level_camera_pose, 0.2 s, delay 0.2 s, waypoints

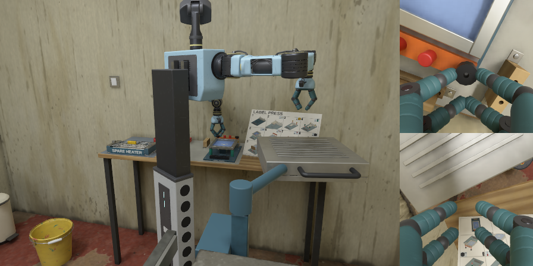R 482 211 1300, 0 100 0, -85 0 53, 21, tips 19 -18 131, 19 18 131, -19 18 131, -19 -18 131. L 111 481 1853, 0 100 0, -99 0 -13, 19, tips 19 17 130, 19 -18 131, -19 -6 127, -19 4 126. Base. Camera 1426, 0 25 97, 100 2 0
R621553575500600500415500553021t500500500i500500500m500500500r500500500 L528620713500600500401500487019t500500500i500500500m500500500r500500500 B500500500

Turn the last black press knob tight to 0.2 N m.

R620553575499600501415499553020t500501500m500499500r500501500 L524620711500600500442500418033t500509500i500493499m500487502r500515503
